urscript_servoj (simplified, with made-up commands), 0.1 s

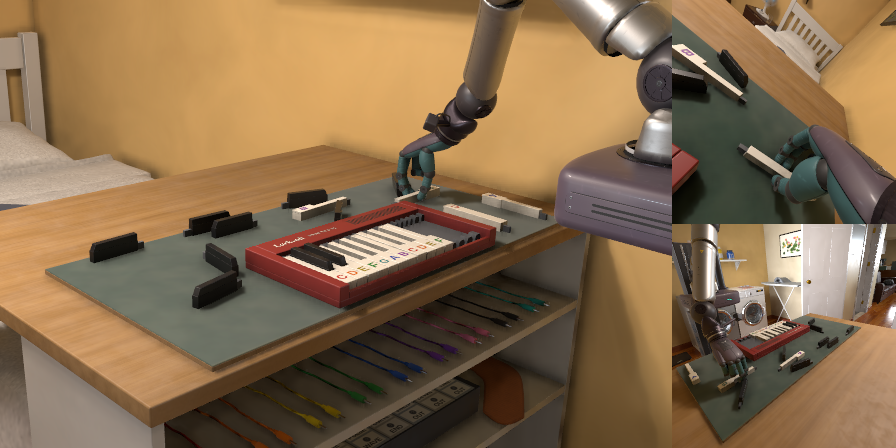R joints 8 58 -19 92 -73 -26 66, 615 -156 28, 0 1 -100, 100 3 0, 15, tips 15 32 125, 23 62 126, 6 62 125, -10 40 66, -21 39 60. Torso joints 727. Base. Camera -355 1107 496, 65 -69 -32, -72 -69 3
servoj([0.1402, 1.0201, -0.3276, 1.6089, -1.2805, -0.4527, 1.1511])
rq_move(216)
set_thumb([0.015, 0.032, 0.125])
set_index([0.023, 0.062, 0.126])
set_middle([0.006, 0.062, 0.125])
set_ring([-0.010, 0.040, 0.066])
set_little([-0.021, 0.039, 0.060])
set_torso([0.727])
set_base([0.000, 0.000, 0.0000])

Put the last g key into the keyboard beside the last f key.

servoj([0.1411, 1.0268, -0.3271, 1.6059, -1.2710, -0.4538, 1.1431])
rq_move(255)
set_thumb([0.015, 0.038, 0.125])
set_index([0.023, 0.056, 0.126])
set_middle([0.006, 0.057, 0.125])
set_ring([-0.010, 0.040, 0.067])
